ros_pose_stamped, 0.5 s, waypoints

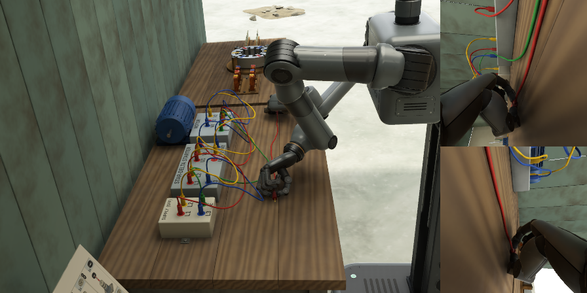R 424 -432 7, 10 -76 -64, 98 -6 21, 1, tips 17 33 107, 25 56 109, 6 44 73, -13 40 65. L 422 169 7, -2 76 -64, -96 -19 -20, 1, tips 17 -33 107, 25 -57 108, 6 -44 73, -13 -41 65. Base. Camera 361 1353 814, 15 -87 -47, -99 -12 -10
right_pose: {position: {x: 0.4236, y: -0.4321, z: 0.0069}, orientation: {x: 0.689, y: 0.589, z: -0.232, w: 0.354}}
right_gripper: {position: 0.0009}
right_thumb: {thumb_x: 0.0172, thumb_y: 0.0327, thumb_z: 0.1068}
right_index: {index_x: 0.0248, index_y: 0.0563, index_z: 0.1085}
right_middle: {middle_x: 0.0056, middle_y: 0.0439, middle_z: 0.0728}
right_ring: {ring_x: -0.0131, ring_y: 0.0402, ring_z: 0.0649}
left_pose: {position: {x: 0.4218, y: 0.1689, z: 0.0067}, orientation: {x: -0.727, y: 0.542, z: 0.260, w: 0.332}}
left_gripper: {position: 0.0010}
left_thumb: {thumb_x: 0.0174, thumb_y: -0.0326, thumb_z: 0.1068}
left_index: {index_x: 0.0248, index_y: -0.0567, index_z: 0.1081}
left_middle: {middle_x: 0.0056, middle_y: -0.0436, middle_z: 0.0729}
left_ring: {ring_x: -0.0132, ring_y: -0.0406, ring_z: 0.0650}
base: {forward: 0.0000, left: 0.0000, turn_left: 0.000}

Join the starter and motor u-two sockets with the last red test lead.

right_pose: {position: {x: 0.4241, y: -0.4321, z: 0.0182}, orientation: {x: 0.688, y: 0.593, z: -0.231, w: 0.348}}
right_gripper: {position: 0.0000}
right_thumb: {thumb_x: 0.0185, thumb_y: 0.0427, thumb_z: 0.1029}
right_index: {index_x: 0.0238, index_y: 0.0467, index_z: 0.1033}
right_middle: {middle_x: 0.0056, middle_y: 0.0440, middle_z: 0.0671}
right_ring: {ring_x: -0.0132, ring_y: 0.0402, ring_z: 0.0593}
left_pose: {position: {x: 0.4219, y: 0.1686, z: 0.0164}, orientation: {x: -0.730, y: 0.544, z: 0.255, w: 0.326}}
left_gripper: {position: 0.0000}
left_thumb: {thumb_x: 0.0183, thumb_y: -0.0421, thumb_z: 0.1031}
left_index: {index_x: 0.0238, index_y: -0.0473, index_z: 0.1038}
left_middle: {middle_x: 0.0056, middle_y: -0.0436, middle_z: 0.0672}
left_ring: {ring_x: -0.0132, ring_y: -0.0406, ring_z: 0.0593}
